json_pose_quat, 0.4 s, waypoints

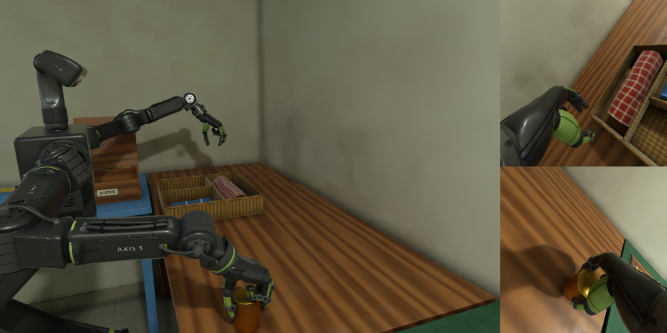R 364 -583 42, 1 0 -100, 99 13 1, 46, tips 15 15 124, 24 76 125, 6 77 125, -10 40 61, -21 40 55. L 612 337 225, 0 -1 -100, -84 54 -1, 41, tips 15 -18 124, 24 -75 126, 6 -75 125, -10 -40 66, -21 -39 60. Base. Camera 123 -1147 488, 40 89 -24, 91 -42 -2
{"right": {"position": [0.364, -0.583, 0.042], "rotation": [0.001, 0.658, 0.753, 0.004], "gripper": 0.046, "thumb": [0.015, 0.015, 0.124], "index": [0.024, 0.076, 0.125], "middle": [0.006, 0.077, 0.125], "ring": [-0.010, 0.040, 0.061], "little": [-0.021, 0.040, 0.055]}, "left": {"position": [0.612, 0.337, 0.225], "rotation": [0.000, -0.481, 0.877, -0.004], "gripper": 0.041, "thumb": [0.015, -0.018, 0.124], "index": [0.024, -0.075, 0.126], "middle": [0.006, -0.075, 0.125], "ring": [-0.010, -0.040, 0.066], "little": [-0.021, -0.039, 0.060]}, "base": [0.000, 0.000, 0.000]}

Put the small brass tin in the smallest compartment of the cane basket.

{"right": {"position": [0.365, -0.575, 0.066], "gripper": 0.031, "thumb": [0.017, 0.044, 0.117], "index": [0.022, 0.060, 0.122], "middle": [0.006, 0.061, 0.121], "ring": [-0.010, 0.040, 0.058], "little": [-0.021, 0.040, 0.053]}, "left": {"position": [0.613, 0.336, 0.225], "gripper": 0.042, "thumb": [0.015, -0.019, 0.124]}}
